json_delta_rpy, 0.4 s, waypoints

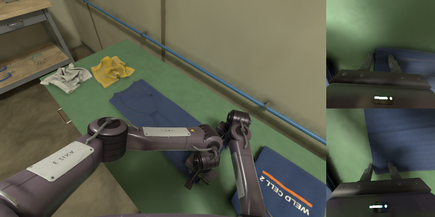R 473 -290 816, 0 0 -100, 70 71 0, 45. L 322 -142 818, 0 0 -100, 70 71 0, 46. Base. Head 0 52. Camera 130 -2 1535, 61 0 -79, 0 -100 0

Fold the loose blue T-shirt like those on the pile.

{"right": {"position": {"x": -0.2, "y": 0.2, "z": -2.1}, "rotation": {"roll": 0.4, "pitch": -0.1, "yaw": -0.2}, "grip": 0.32}, "left": {"position": {"x": -0.5, "y": 0.1, "z": -2.3}, "rotation": {"roll": -0.1, "pitch": 0.5, "yaw": 0.0}, "grip": 0.32}, "base": {"forward": -0.1, "left": 0.4, "turn_left": 0.0}}
